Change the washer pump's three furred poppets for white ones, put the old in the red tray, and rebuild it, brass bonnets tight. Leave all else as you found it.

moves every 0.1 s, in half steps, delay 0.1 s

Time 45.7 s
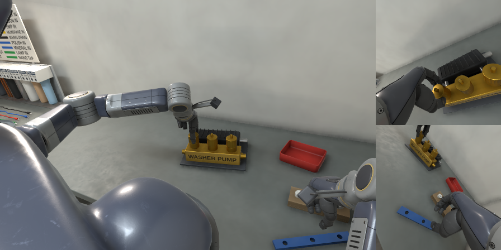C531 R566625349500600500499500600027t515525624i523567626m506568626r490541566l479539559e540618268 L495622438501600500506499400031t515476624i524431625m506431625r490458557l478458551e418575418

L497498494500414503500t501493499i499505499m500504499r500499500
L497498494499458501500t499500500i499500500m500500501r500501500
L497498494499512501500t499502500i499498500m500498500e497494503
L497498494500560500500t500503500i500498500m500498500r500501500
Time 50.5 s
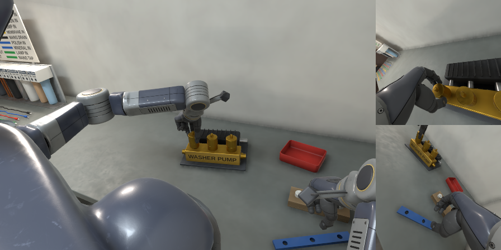C531 R566625348500600500499500600027t515525624i523567626m506568626r490541566l479539559e540618268 L495621438500600500527500404036t517477624i524427625m506427625r489457556l478458551e424572416

L499498499499608499500i500499500m500499500r500501503l500501503e397502515
L499498499499606499500t499501500r500501506l501501505
L496498499500598500500e422508500
L496498499499590499500r500500504l500500503e439502497
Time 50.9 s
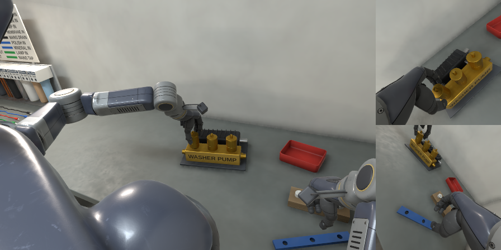C531 R566625349500600500499500600027t515525624i523567626m506568626r490541566l479539559e540618268 L495622438499600500447500415043t516482624i524425625m506424625r490459560l478460555e402573420

L499498501500584497500r500500502l500500502
L499498501500580497500r500500502
L499500501499580499500
L499498501499582499500l501501501
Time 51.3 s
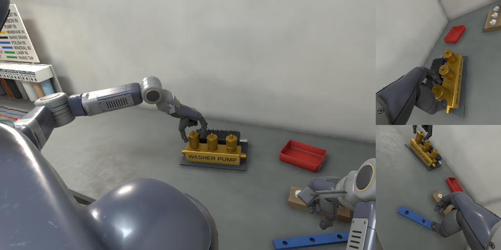C531 R566625348500600500499500600027t515525624i523567626m506568626r490541566l479539559e540618268 L495622437499600500406500465043t515482624i524425625m506424625r490459565l478460559e393575419

L499500499500584500500e540522499
L499500499501588499500t500495500i500504500m500504500
L499498499501594499500
L499498499501584499500t500495500i500504500m500504500e585482498
